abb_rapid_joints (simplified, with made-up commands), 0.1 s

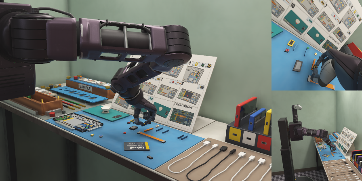R joints 89 36 -120 113 37 -73 112, 496 -120 25, 0 -1 -100, 96 -28 0, 3, tips 15 28 90, 16 49 92, 6 38 54, -9 35 49, -18 34 44. Torso joints 640. Base. Camera -247 -711 387, 74 63 -24, 65 -76 3
MoveAbsJ [89.3,35.9,-120.3,113.1,37.3,-72.6,112.2], v10, fine, tool0;
g_MoveTo 3.2;
Set_thumb [15.0,27.6,90.2];
Set_index [15.5,49.0,92.0];
Set_middle [5.6,37.7,53.9];
Set_ring [-8.6,34.6,48.9];
Set_little [-18.0,34.2,44.5];
Set_torso [640.1];
Set_base [0.0,0.0,0.0];

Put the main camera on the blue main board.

MoveAbsJ [90.0,29.2,-121.7,117.2,37.7,-76.2,117.4], v300, fine, tool0;
g_MoveTo 0.4;
Set_thumb [15.7,32.4,88.2];
Set_index [15.7,45.1,90.2];
Set_middle [5.6,37.8,53.9];
Set_ring [-8.8,34.6,49.0];
Set_little [-17.6,34.2,44.4];
